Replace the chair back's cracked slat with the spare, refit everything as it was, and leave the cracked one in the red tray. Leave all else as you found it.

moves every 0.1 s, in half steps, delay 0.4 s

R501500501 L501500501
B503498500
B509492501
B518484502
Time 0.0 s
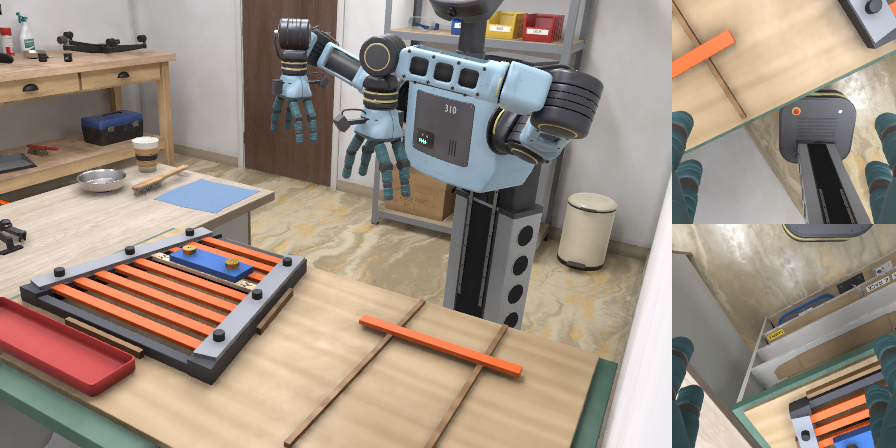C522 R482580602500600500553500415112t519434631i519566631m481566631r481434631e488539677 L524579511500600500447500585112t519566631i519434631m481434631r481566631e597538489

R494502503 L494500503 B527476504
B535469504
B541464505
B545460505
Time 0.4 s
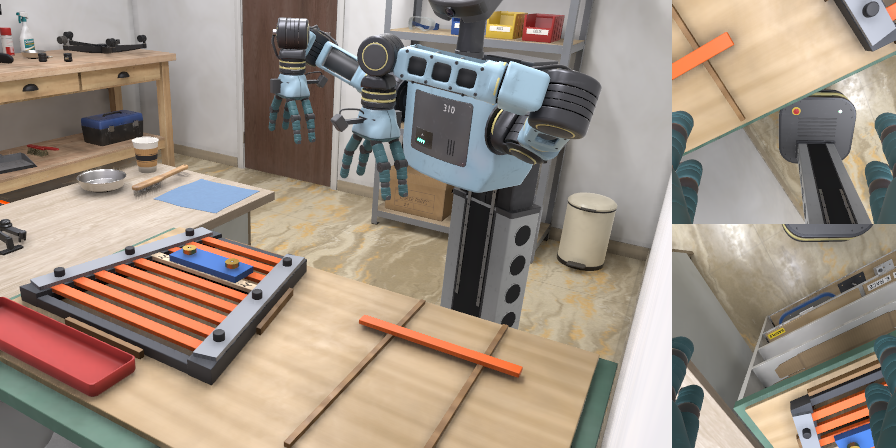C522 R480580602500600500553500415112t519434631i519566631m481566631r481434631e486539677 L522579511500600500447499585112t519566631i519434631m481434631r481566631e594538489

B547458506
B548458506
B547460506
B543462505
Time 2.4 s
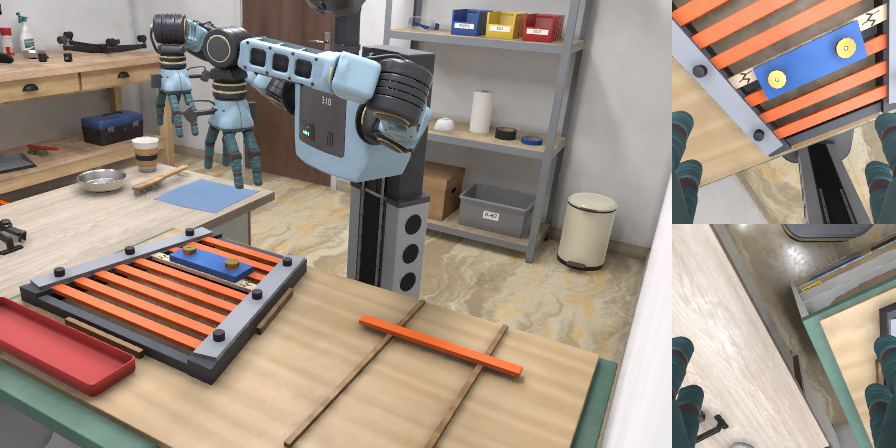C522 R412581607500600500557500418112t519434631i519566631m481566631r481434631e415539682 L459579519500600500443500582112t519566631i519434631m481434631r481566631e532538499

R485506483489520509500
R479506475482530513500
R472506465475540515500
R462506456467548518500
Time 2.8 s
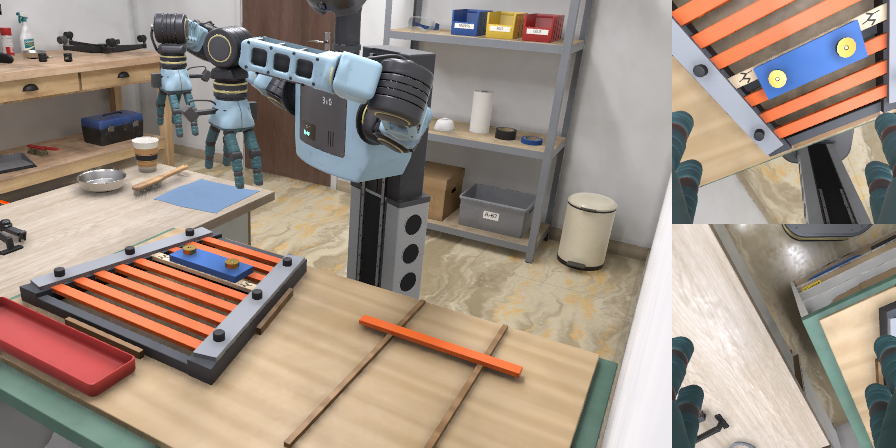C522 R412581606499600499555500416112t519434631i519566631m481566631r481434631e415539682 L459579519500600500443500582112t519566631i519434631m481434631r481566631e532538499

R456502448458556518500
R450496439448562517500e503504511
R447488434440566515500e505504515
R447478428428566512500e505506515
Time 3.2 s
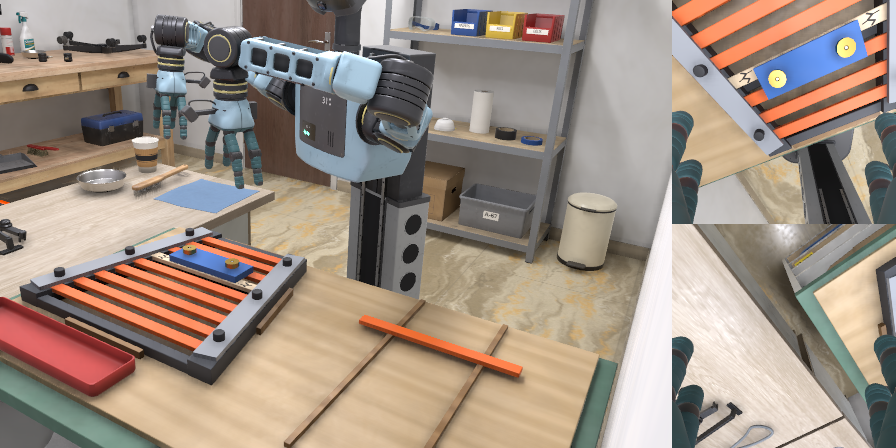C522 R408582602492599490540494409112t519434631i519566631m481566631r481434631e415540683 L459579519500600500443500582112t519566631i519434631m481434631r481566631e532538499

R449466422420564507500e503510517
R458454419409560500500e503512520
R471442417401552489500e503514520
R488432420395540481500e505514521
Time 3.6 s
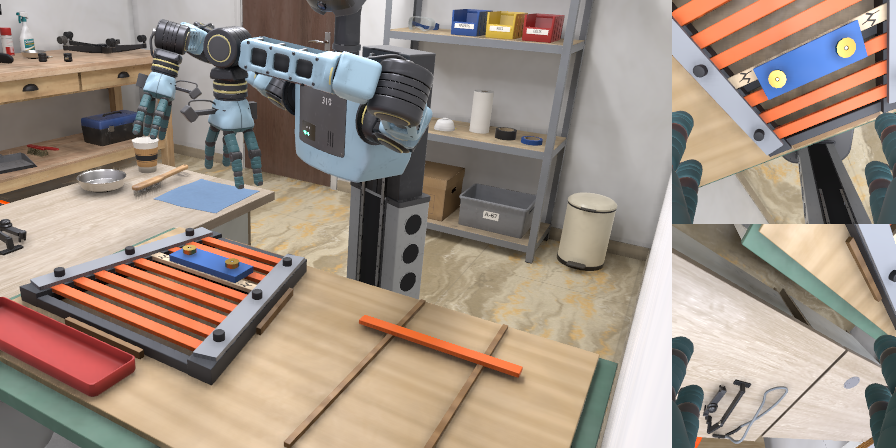C522 R399581591476592469508470405112t519434631i519566631m481566631r481434631e415541684 L459579519500600500443500582112t519566631i519434631m481434631r481566631e532538499

R505422428393526474500e505518524
R519418436394512469500e504522523
R527418451402500473500e501530523
R526428467416490481500e499534521
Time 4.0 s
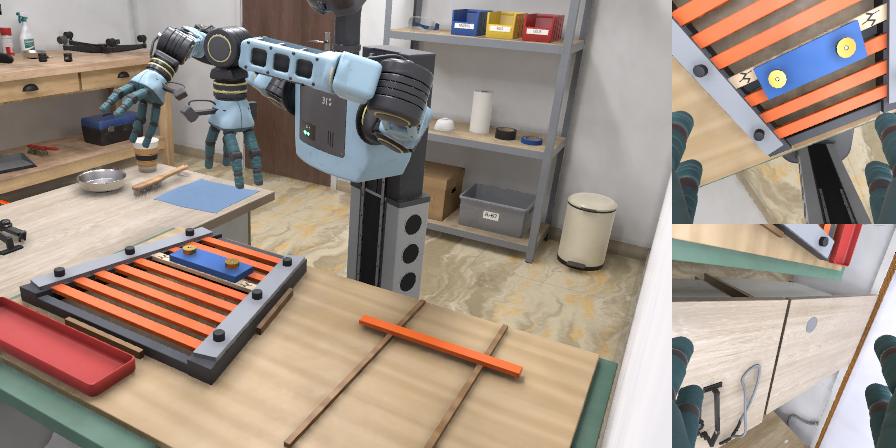C522 R391574577460568439479428434112t519434631i519566631m481566631r481434631e416542687 L459579519500600500443500582112t519566631i519434631m481434631r481566631e532538499

R526438481430484492500e498538517
R529452492443478499500e498544517
R540464499453474503500e499544518
R554480501465466508500e501540517
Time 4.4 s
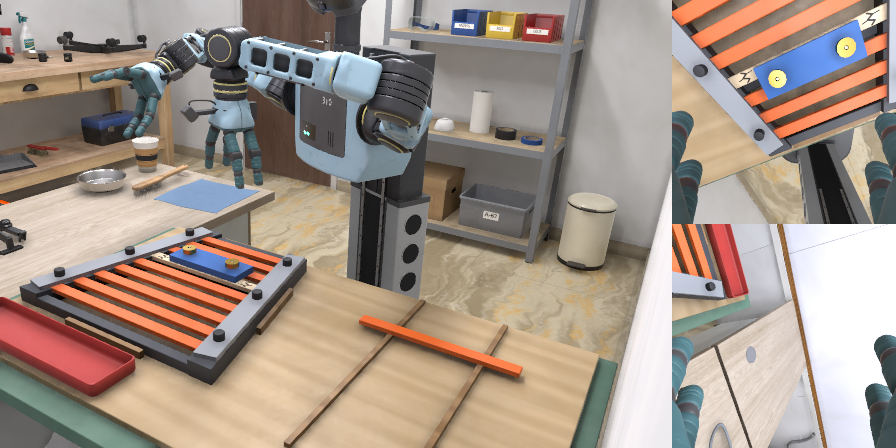C522 R393560566461531413462409485112t519434631i519566631m481566631r481434631e416545690 L459579519500600500443500582112t519566631i519434631m481434631r481566631e532538499

R579498495482450519500e499532510
R603522484507430542500
R614548481532416568500e485504475
R603566490547414588500e480494462
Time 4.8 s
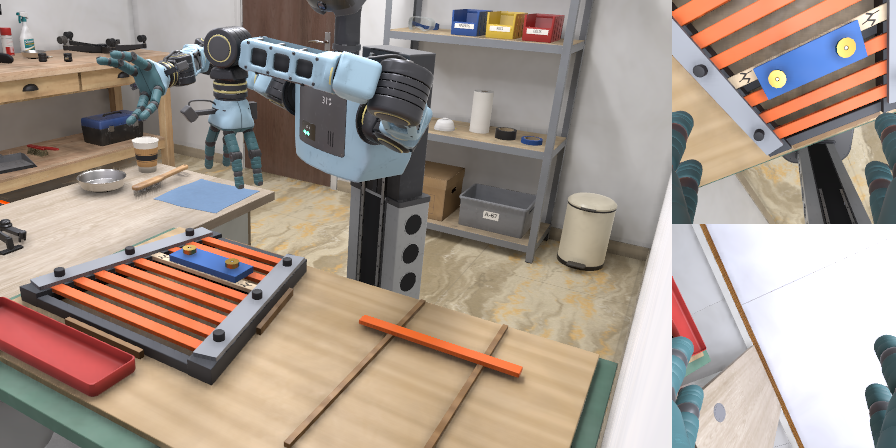C522 R398552564472502404461408509112t519434631i519566631m481566631r481434631e416551693 L459579519500600500443500582112t519566631i519434631m481434631r481566631e532538499

R578578510555416596500e482482458
R545584531560422597500e483478457
R513582551562428594500e486472457
R485576566564436590500e489468456
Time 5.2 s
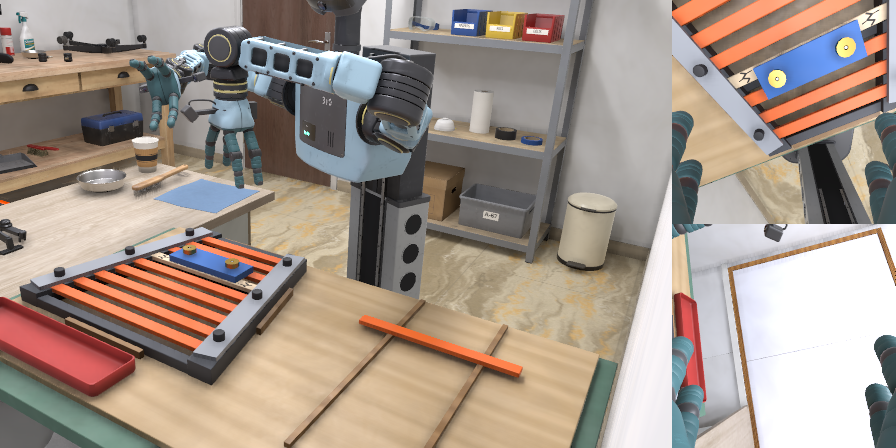C522 R415555561510504401484401494112t519434631i519566631m481566631r481434631e416555693 L459579519500600500443500582112t519566631i519434631m481434631r481566631e532538499

R461564576565444583500e490470458
R445550582566452573500e492472459
R433532588566460564500e493474461
R431516588563466556500e495474462
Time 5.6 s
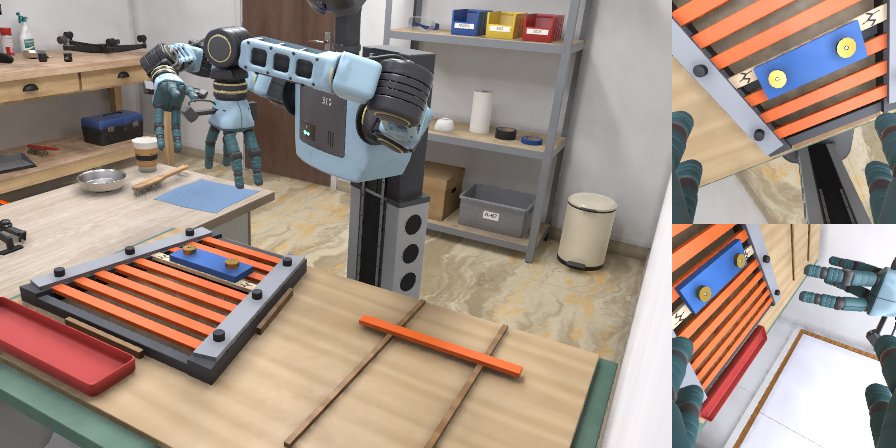C522 R423570566536548420544416469112t519434631i519566631m481566631r481434631e413552687 L459579519500600500443500582112t519566631i519434631m481434631r481566631e532538499

R433502586559474548500e496476463
R439492580555480541500e498478468
R446484572551484534500e499480472
R454478564543488527500e499482475
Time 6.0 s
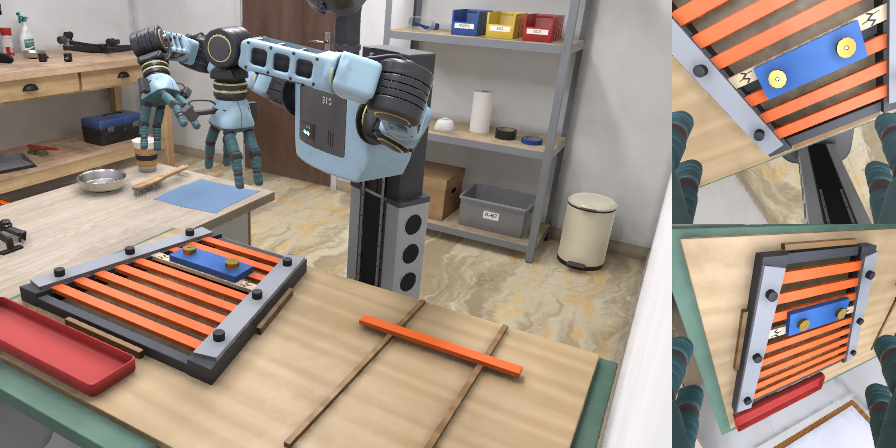C522 R413579580526585453580454462112t519434631i519566631m481566631r481434631e412547681 L459579519500600500443500582112t519566631i519434631m481434631r481566631e532538499

R463478553536490520500e499486477
R474480542527492515500
R485484530520496511500
R494488519
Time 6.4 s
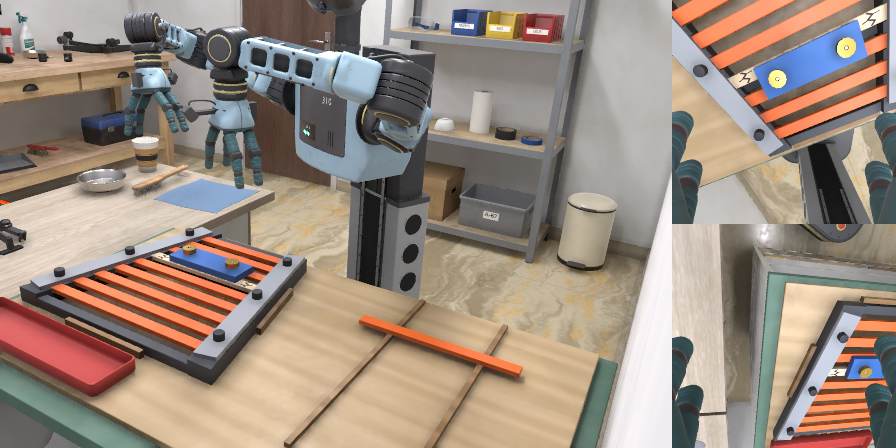C522 R402579594509598483591485462112t519434631i519566631m481566631r481434631e411544677 L459579519500600500443500582112t519566631i519434631m481434631r481566631e532538499

hold
hold
R501498501
hold
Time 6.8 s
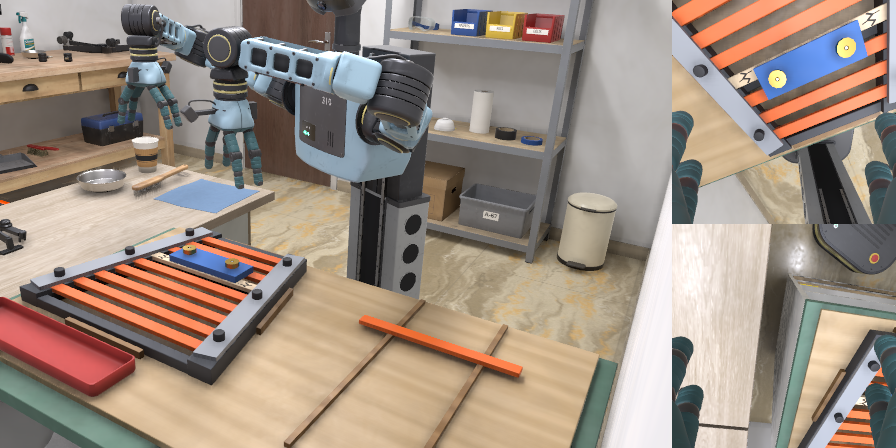C522 R398576601501600499593499464112t519434631i519566631m481566631r481434631e412542674 L459579519500600500443500582112t519566631i519434631m481434631r481566631e532538499

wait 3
R504498501
hold
hold
R503498503
hold
hold
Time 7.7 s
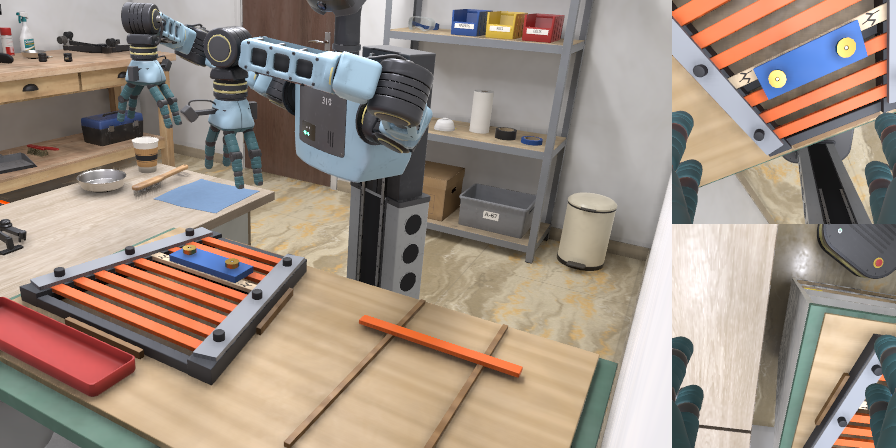C522 R397576602500600500593500464112t519434631i519566631m481566631r481434631e412542674 L459579519500600500443500582112t519566631i519434631m481434631r481566631e532538499

hold
R512506484497496500500t500505500i500495500m500495500r500505500 L501508487500486500500t500489500i500511500m500511500r500489500
R524514465496492499500 L501518473500472500500t500488500i500512500m500512500r500488500
R536524444493488499500t500505500 L502526458500458500500t500489500i500511500m500511500r500489500
R544530429490484499500t500504500i500496500m500496500r500504500 L501530449500450500500t500489499i500510499m500510499r500489499
R551534422490482499500t500505500i500496500m500496500r500504500 L503532445500444500500t500489500i500511500m500511500r500489500
R554536419490482499500i500496500m500496500r500504500 L503534445500442500500t500488500i500511500m500511500r500489500
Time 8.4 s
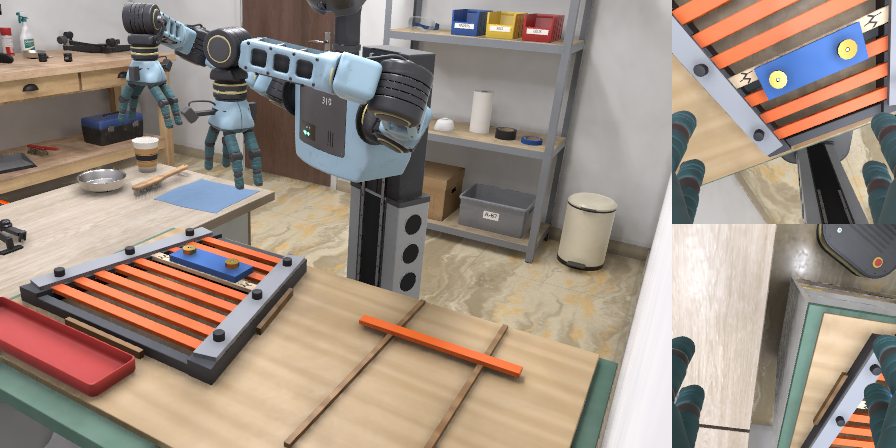C522 R398576601500600499594499465111t519437631i519564631m481564631r481436631e412542674 L459580518500600500440500580106t519560632i519439632m481439632r481561632e532538499

R554536419489482498500t500504500i500496500m500496500r500504500 L503534445499442501500t500488500i500512500m500512500r500488500
R553536418487484499500t500504500i500496500m500496500r500504500 L501534446497442500500t500488500i500511500m500511500r500488500
R553534418487484499500t500504500i500496500m500496500r500504500 L501534446497444500500t500488500i500511500m500511500r500488500
R553534418487482499500t500504500i500496500m500496500r500504500 L501534446499444499500t500488500i500512500m500512500r500488500e500508497
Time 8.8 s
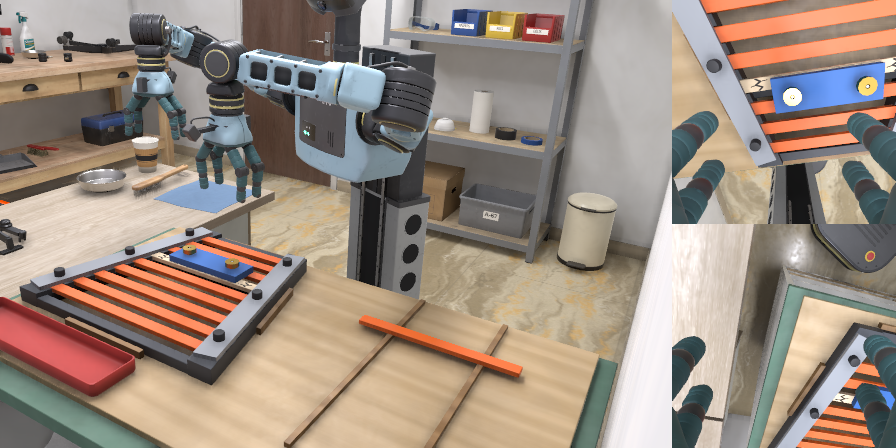C522 R406582587501600494597497475098t519443631i519558631m481558631r481442631e410542665 L459586508500600501418500557075t519545631i519453631m481453631r481546631e534541498

R553534418487482499500t500504500i500496500m500496500r500504500 L500534445499444501500t500488500i500512500m500512500r500488500e500508497
R553536418487482499500t500504500i500496500m500496500r500504500 L500532445499442501500t500495500i500512500m500512500r500488500e499506499
R553536418486484500500t500504500i500496500m500496500r500504500 L501532446499442501500t500495500i500506500m500506500r500494500
R553536418486482500500t500504500i500496500m500496500r500504500 L501532446500442500500i500506500m500506500r500495500
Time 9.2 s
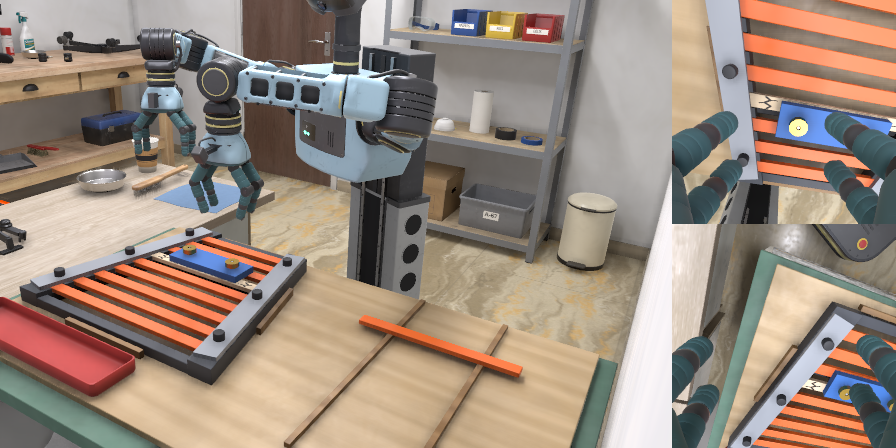C522 R414587575503599489598496483090t519447631i519554631m481554631r481446631e409543658 L459591500500600501405500531052t519532631i519464631m481464631r481535631e535543497

R551534419486482500500t500504500i500496500m500496500r500504500 L501534446500444500500t500492498i500509497m500509497r500491497
R553534418486482500500t500504500i500496500m500496500r500504500 L501534446499444499500t500499500i500502500m500502500r500498500
R551534419487484502500t500504500i500496500m500496500r500504500 L501534446497444500500
R551536419487484502500t500505500i500496500m500496500r500504500 L501532446497442500500i500498501m500498501
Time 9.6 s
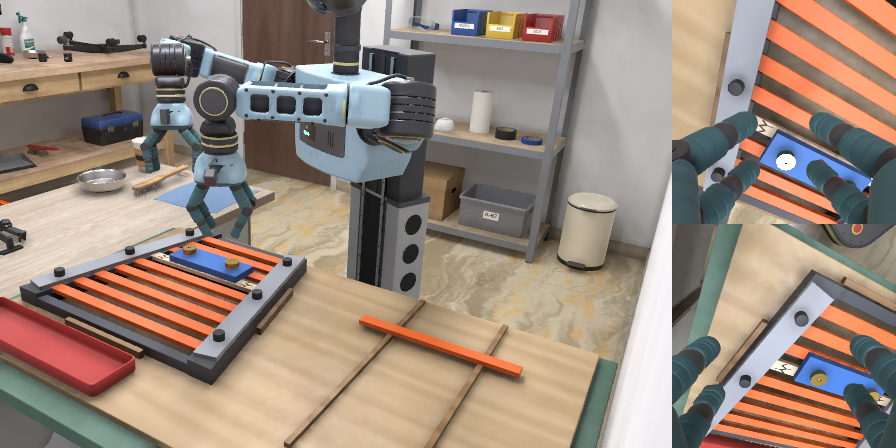C522 R422593561504599483600494494081t519452631i519550631m481550631r481450631e410545647 L458597490500600501400500498031t519523631i519476631m481476631r481524631e535544497

R551536419487484502500t500505500i500496500m500496500r500504500 L501532446499442501500
R553536418484482502500t500505500i500496500m500496500r500504500 L500532448499442501500
R551534419484484502500t500505500i500496500m500496500r500504500 L500534448499444501500
R551536419486484503500t500505500i500496500m500496500r500504500 L498534446497444500500
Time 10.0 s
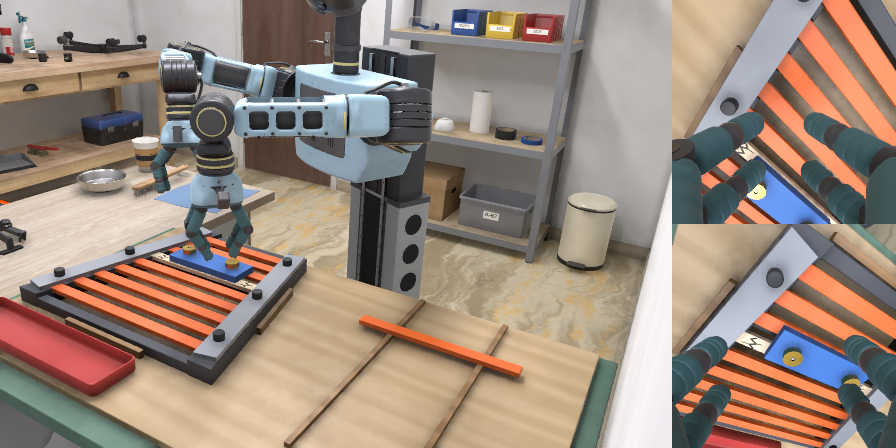C522 R432600545506597477600495505071t519458631i519545631m481545631r481455631e413549633 L458603480500600501407500463026t519521631i519479631m481479631r481521631e533547496

R550540421486484503500t500505500i500496500m500496500r500504500 L500534448499444499500
R547546426486484503500t500505500i500495500m500495500r500505500 L500532448499442499500
R538550442486486503500t500505500i500495500m500495500r500505500 L500534448499442501500
R526550461489488503500t500505500i500495500m500495500r500505500 L500534450499444501500
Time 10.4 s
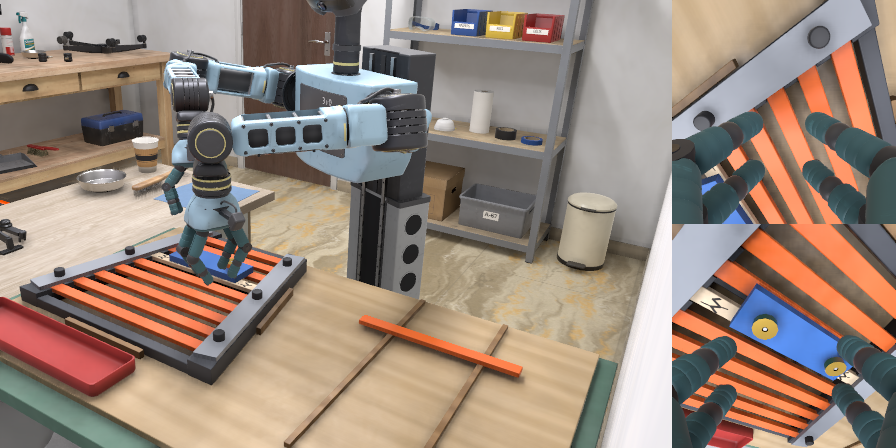C522 R439605533508596472599496514062t519463631i519541631m481541631r481459631e416552625 L458608472500600501422500438026t519521631i519479631m481479631r481521631e532549496

R514536480t500505500i500495500m500495500r500505500 L501534455499448501500
R505518491496496502500t500505500i500495500m500495500r500505500 L502532463497454500500
Rt500505500i500495500m500495500r500505500 L501522476499468499500
Rt500506500i500495500m500495500r500505500
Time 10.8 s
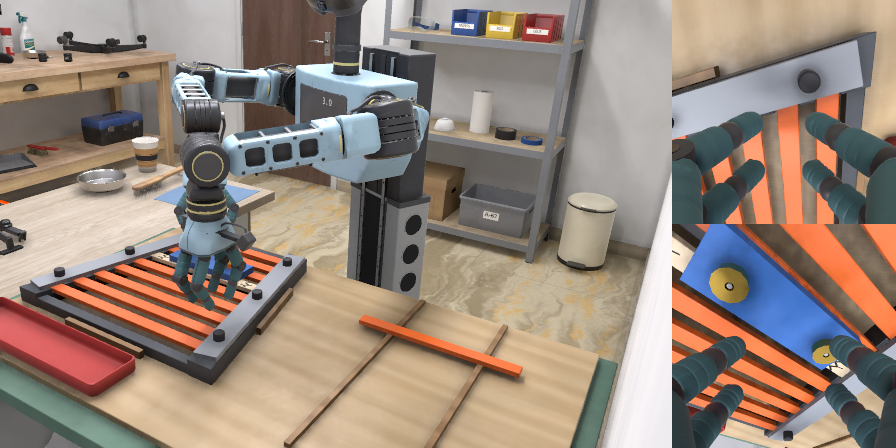C522 R446613521509594466597499522051t519469631i519536631m481536631r481464631e423557615 L458614462500600501446501416026t519521631i519479631m481479631r481521631e527552496

Rt500506500i500495500m500495500r500505500
Rt500506500i500494500m500494500r500506500
Rt500506500i500494500m500494500r500506500 L502498504499500501500
Rt500506500i500494500m500494500r500506500
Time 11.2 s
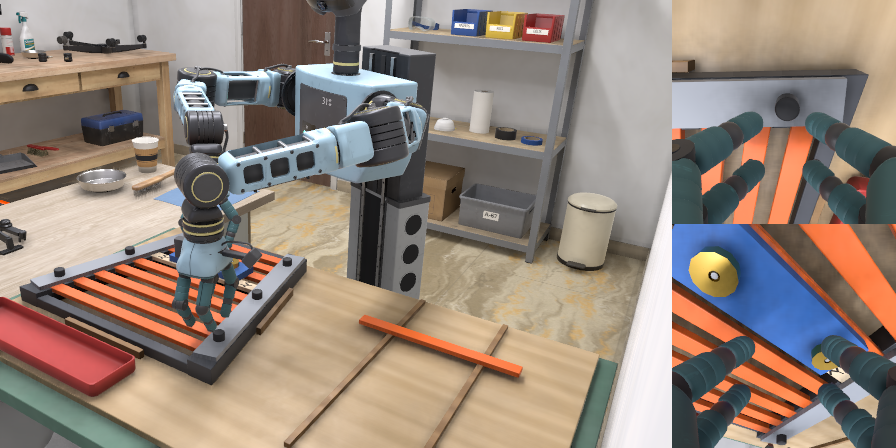C522 R448616519509593464597500525040t519475631i519531631m481531631r481469631e424560613 L458619456500600501468501405026t519521631i519479631m481479631r481521631e523555496

Rt500506500i500494500m500494500r500506500
Rt500506500i500494500m500494500r500506500
Rt500506500i500494500m500494500r500506500
Rt500506500i500494500m500494500r500506500
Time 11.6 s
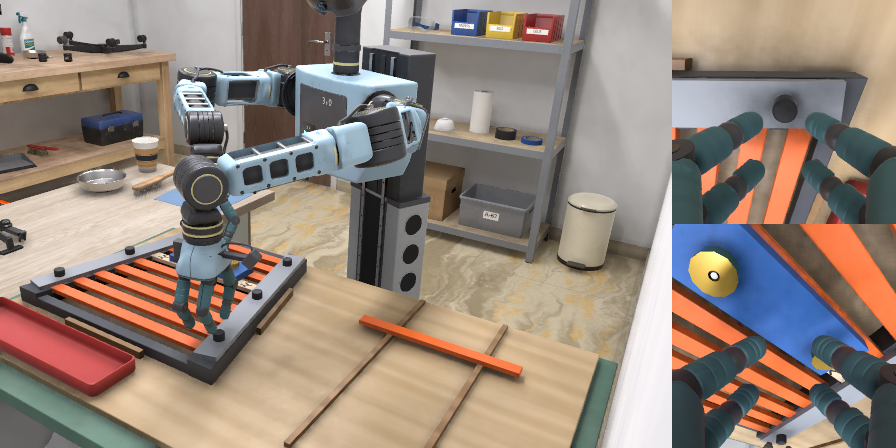C522 R448616519509593464597500525026t519482631i519525631m481525631r481475631e424560613 L458620456500600500469500405026t519521631i519479631m481479631r481521631e523555496

R499498504t500506500i500494500m500494500r500506500 L502496507e493494502
Rt500506500i500494500m500494500r500506500
Ri500494500m500494500r500506500
Ri500494500m500494500r500506500
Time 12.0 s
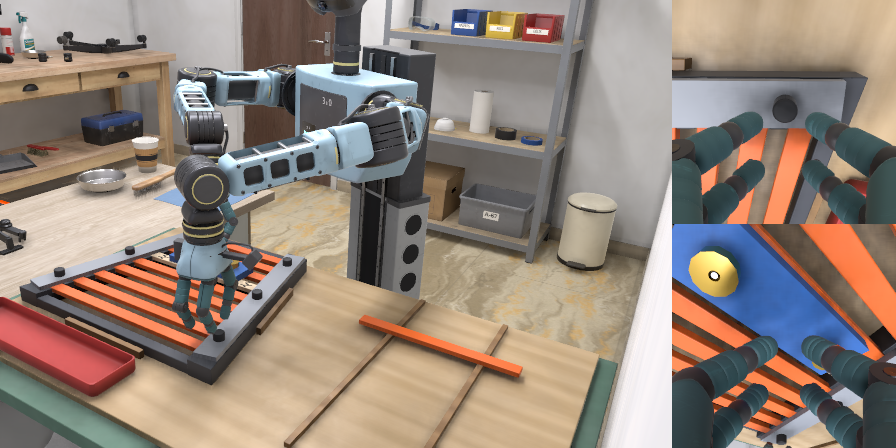C522 R447616519509593464597500525012t519489631i519518631m481518631r481482631e424560613 L458620456500600500469500405026t519521631i519479631m481479631r481521631e523555496

Ri500494500m500494500r500506500
Ri500494500m500494500r500506500
Rt500504498i500493497m500494497r500506497
R502504504t500510494i500483491m500485492r500515492 L501502501
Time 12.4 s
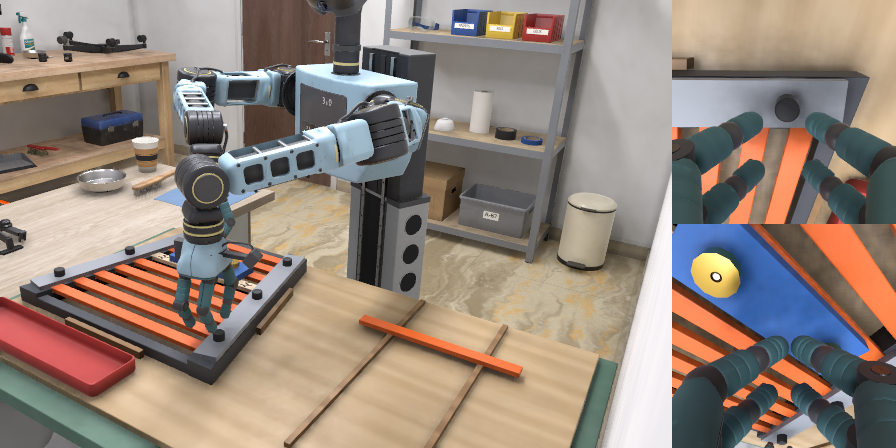C522 R447616519509593464597500525000t519496631i519512631m481512631r481488631e424560613 L458619456500600500469500405026t519521631i519479631m481479631r481521631e523554496

R500516503t500504498i500493497m500495497r500505497 L500514500
R500526503 L501524499
R499530501t500502499i500495498m500497499r500503499 L500530500
R500528503 L501526501
R500526503i500495497 L502518504
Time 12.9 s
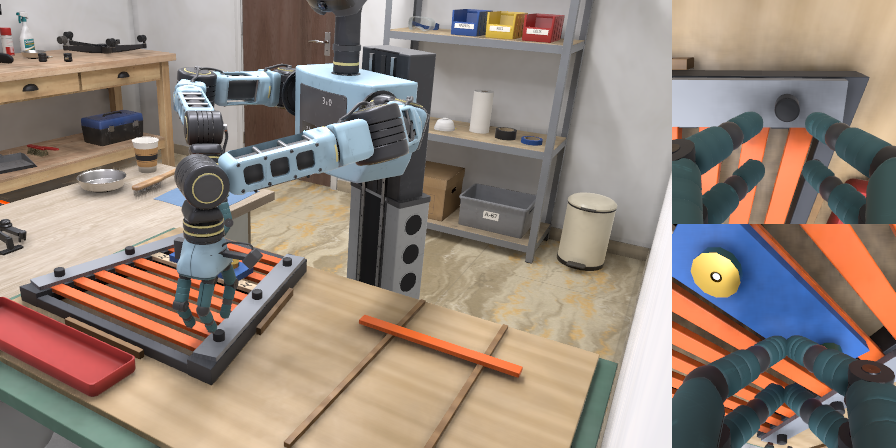C522 R447616519509593464597500525000t519496631i519508631m481506631r481494631e424560613 L458619456500600500469500405026t519521631i519479631m481479631r481521631e523554496

R500524503m500496498r500504498 L502512504
R501524501 L502508504
R501526499500498500500t500516490i500476485m500476485r500524485
Rt500529478i500458464m500459464r500541464 L500504500
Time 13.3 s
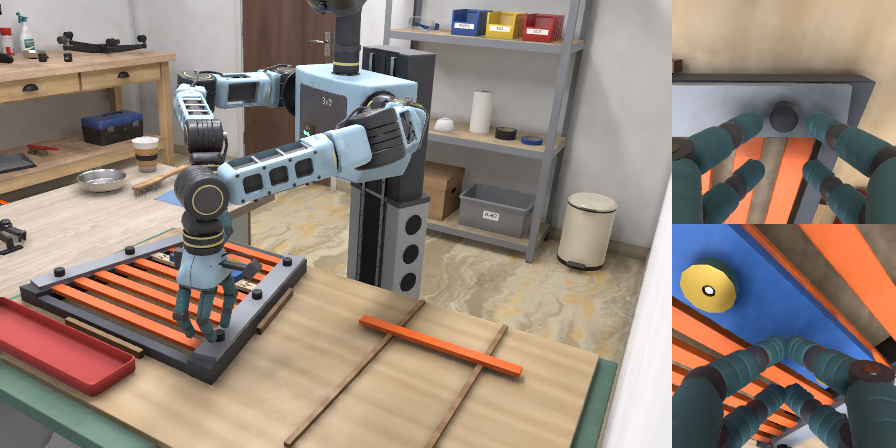C522 R447621519509593464597500525000t519495631i519508631m481507631r481493631e424562613 L458624456500600500469500405026t519521631i519479631m481479631r481521631e522556496

Rt501537467i500452445m500453444r500547444
Ri500453446 Li500499500
Rm500454445r500546445
Ri500453447
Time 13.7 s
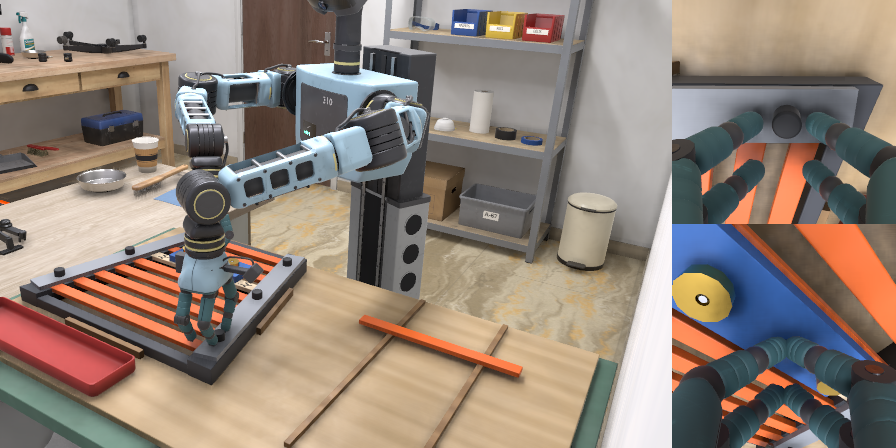C522 R447622519509593464597500525000t518496630i519507630m481506630r481494630e424563612 L458625456500600500469500405026t519521631i519479631m481479631r481521631e522557496

Lt500501500
L496498499
L496494499
L494496497
